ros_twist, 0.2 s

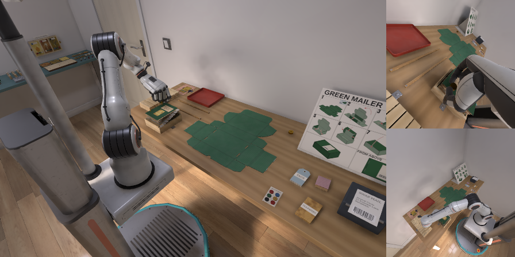R 502 323 100, 1 0 -100, 24 -97 0, 5, tips 25 47 155, 26 82 156, 9 64 90, -14 61 80, -31 59 73. Base. Camera -175 -634 749, 55 58 -60, 67 -74 -10

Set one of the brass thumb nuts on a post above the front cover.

twist: {linear: {x: 0.001, y: -0.001, z: 0.000}, angular: {x: 0.00, y: -0.04, z: -1.98}}
gripper: {position: 0.000}
thumb: {thumb_x: 0.000, thumb_y: 0.005, thumb_z: 0.000}
index: {index_x: -0.003, index_y: -0.005, index_z: 0.000}
middle: {middle_x: 0.000, middle_y: 0.000, middle_z: 0.000}
ring: {ring_x: 0.000, ring_y: 0.000, ring_z: 0.000}
little: {little_x: 0.000, little_y: 0.000, little_z: 0.000}
cmd_vel: {linear: {x: 0.000, y: 0.000}, angular: {z: 0.00}}
